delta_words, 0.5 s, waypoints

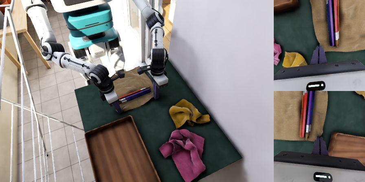R -115 764 417, 21 97 -13, 40 -21 -89, 2. L 81 763 501, 2 99 -17, -41 16 90, 2. Base. Camera 784, -3 82 57, 100 3 0

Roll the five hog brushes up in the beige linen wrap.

R right 6 near 16 tipnear 3 cw 2 tipright 1 open 1 L right 8 near 23 tipnear 3 cw 1 tipright 2 open 1 B500500500
